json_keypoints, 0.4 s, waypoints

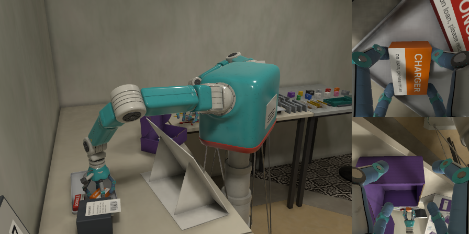R 378 -214 927, 1 53 -85, -69 61 38, 80, tips 0 -47 123, 46 0 123, 0 46 123, -47 0 123. L 400 496 846, 1 -1 -100, 60 80 0, 65, tips 0 39 123, 40 0 123, 0 -39 123, -40 0 123. Base. Camera -364 1275 1538, 45 -83 -34, -88 -47 -1
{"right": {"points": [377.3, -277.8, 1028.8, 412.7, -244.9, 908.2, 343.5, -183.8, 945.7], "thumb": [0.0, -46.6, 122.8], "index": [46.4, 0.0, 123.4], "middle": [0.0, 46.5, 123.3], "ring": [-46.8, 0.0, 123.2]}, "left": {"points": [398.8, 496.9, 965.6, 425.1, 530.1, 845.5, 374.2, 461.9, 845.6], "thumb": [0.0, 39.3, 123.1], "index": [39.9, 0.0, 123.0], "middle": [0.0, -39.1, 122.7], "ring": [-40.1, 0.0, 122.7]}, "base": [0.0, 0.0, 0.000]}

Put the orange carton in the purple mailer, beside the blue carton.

{"right": {"points": [377.3, -277.9, 1028.8, 412.6, -245.0, 908.2, 343.6, -184.0, 945.7], "index": [46.1, 0.0, 123.4], "middle": [0.0, 46.8, 122.6], "ring": [-47.0, 0.0, 123.6]}, "left": {"points": [401.5, 488.1, 1042.8, 422.8, 516.1, 922.8, 382.7, 458.4, 922.7], "thumb": [0.0, 25.9, 120.0], "index": [20.7, 0.0, 118.3], "middle": [0.0, -20.0, 118.1], "ring": [-21.1, 0.0, 118.1]}}
